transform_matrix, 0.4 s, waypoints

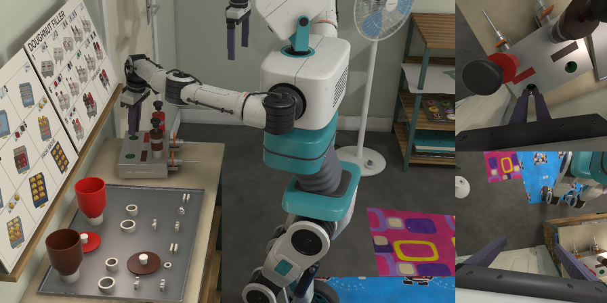R 382 -336 297, 0 0 -100, 0 100 0, 128. L 635 22 91, 14 0 -99, -2 100 0, 16. Base. Camera -351 1618 1128, 31 -79 -52, -93 -37 1
right matrix: -1.000 0.000 0.000 0.382 0.000 1.000 0.000 -0.336 0.000 0.000 -1.000 0.297; gripper: 0.128
left matrix: -0.990 -0.024 0.139 0.635 -0.024 1.000 0.001 0.022 -0.139 -0.002 -0.990 0.091; gripper: 0.016
base: 0.000 0.000 0.000

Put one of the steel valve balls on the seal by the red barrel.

left matrix: -0.990 -0.024 0.139 0.634 -0.024 1.000 0.001 0.023 -0.139 -0.002 -0.990 0.075; gripper: 0.000
